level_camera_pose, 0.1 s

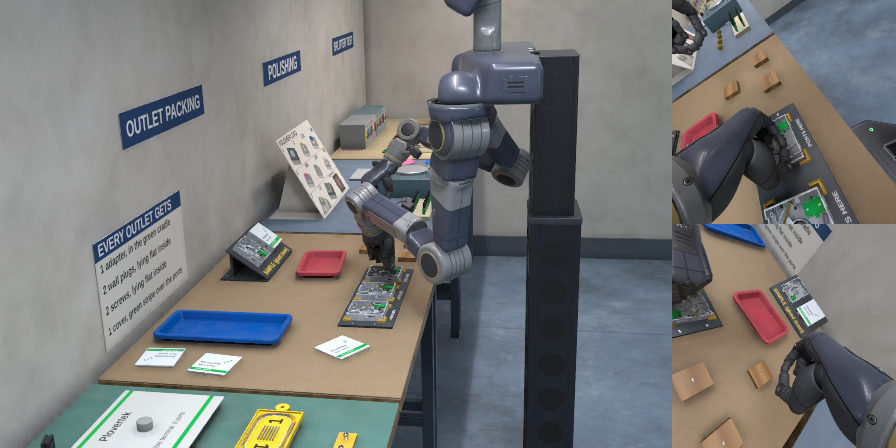R 89 630 2310, 0 100 0, -95 0 -31, 0, tips 17 39 106, 19 51 107, 6 43 69, -10 41 61, -21 40 55. L 109 729 2042, 14 97 -17, -20 -14 -97, 0, tips 17 -37 106, 19 -53 108, 6 -44 64, -10 -42 57, -22 -41 52. Base. Camera 756, -1 28 96, 100 4 0
R522658828500600500405500469000t500500500i500500500m500500500r500500500l500500500 L527682761514597483480486403000t500500500i500500500m500500500r500500500l500500500 B500500500

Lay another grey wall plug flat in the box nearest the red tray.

R522658827t500501499i500498499 L527686761514598483479486403000t500496498i501503498
